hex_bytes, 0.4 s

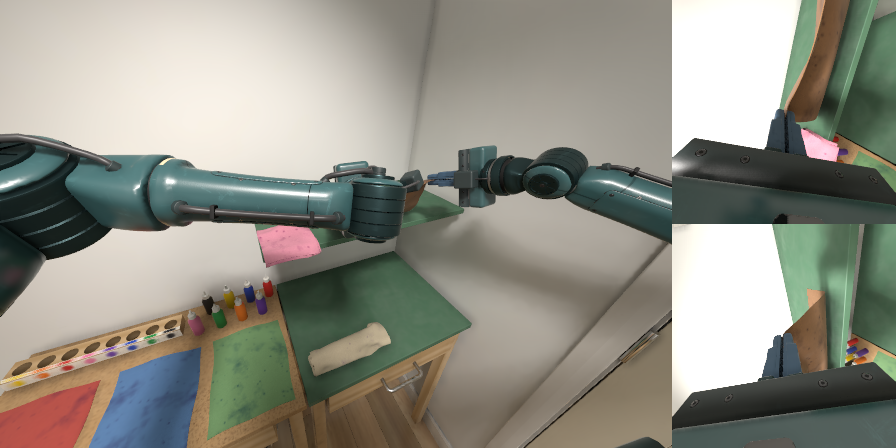R 228 171 501, -48 32 82, 13 95 -30, 2. L 15 175 414, -13 32 94, 12 94 -31, 2. Base. Head -12 30. Camera 1462, 0 50 87, 100 0 0

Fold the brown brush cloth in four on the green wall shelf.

7DE63171675880080FFFF83163771376A80F7C6FFF800800800800800
